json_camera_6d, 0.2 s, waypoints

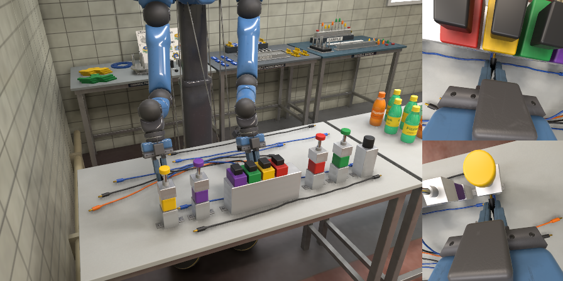R -161 122 1105, 17 98 7, -94 18 -30, 12. L 160 102 1232, 16 98 8, -94 18 -30, 12. Base. Camera 1629, -2 -88 -47
{"right": {"position": [-0.161, 0.122, 1.105], "rotation": [0.305, 0.018, -0.952, -0.938, 0.180, -0.297], "gripper": 0.012}, "left": {"position": [0.160, 0.102, 1.232], "rotation": [0.306, 0.028, -0.952, -0.938, 0.181, -0.296], "gripper": 0.012}, "base": [0.000, 0.000, 0.000]}

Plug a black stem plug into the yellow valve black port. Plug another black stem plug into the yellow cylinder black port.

{"right": {"position": [-0.158, 0.124, 1.098], "rotation": [0.286, 0.022, -0.958, -0.945, 0.171, -0.279], "gripper": 0.000}, "left": {"position": [0.164, 0.106, 1.223], "rotation": [0.317, 0.012, -0.948, -0.933, 0.182, -0.309], "gripper": 0.000}, "base": [0.000, 0.000, 0.000]}
